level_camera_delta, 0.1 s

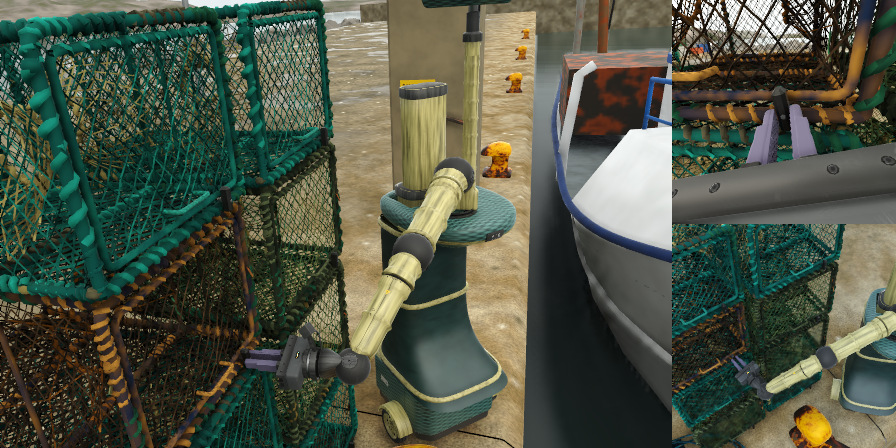R -237 709 928, -98 1 21, 20 -20 96, 14. Camera 1478, -3 40 92, 100 8 0

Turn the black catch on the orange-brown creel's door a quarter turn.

R500500500551499490486
